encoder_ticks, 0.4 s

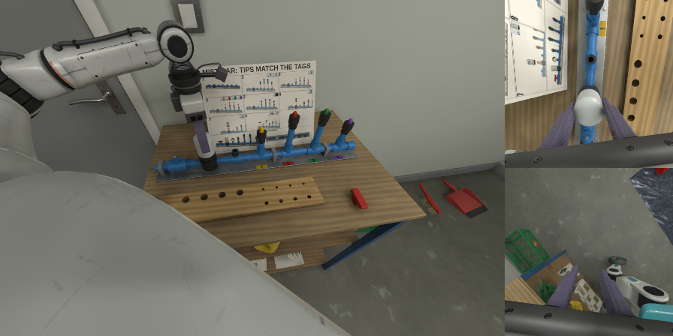R joints 104 85 -78 122 -75 110 -46, 320 -384 193, 1 0 -100, -100 7 -1, 45. L joints 104 78 -95 111 95 -97 -3, 393 394 122, 0 0 -100, -59 -80 0, 54. Torso joints 362. Base. Head 33 49. Camera 135 43 468, 55 36 -75, 55 -84 0
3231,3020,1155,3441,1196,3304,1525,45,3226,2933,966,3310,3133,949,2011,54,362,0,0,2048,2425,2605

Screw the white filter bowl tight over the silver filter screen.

3231,3019,1156,3441,1196,3305,1526,45,3242,2934,946,3310,3135,956,1463,44,362,0,0,2048,2424,2605
